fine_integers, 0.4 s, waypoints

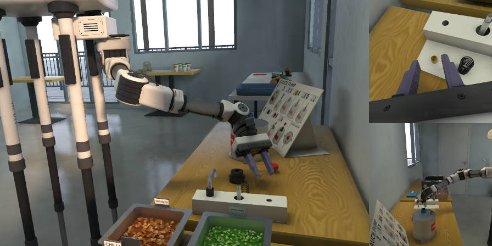R 741 -436 80, 22 -74 -64, -96 -28 -1, 38. Base. Camera 519 -1324 467, -1 97 -25, 100 0 -5
74142,-43649,7987,19648,-14783,9308,3751,0,0,0

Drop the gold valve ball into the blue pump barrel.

74016,-43808,5637,19067,-15422,8940,3751,-8,-18,-2
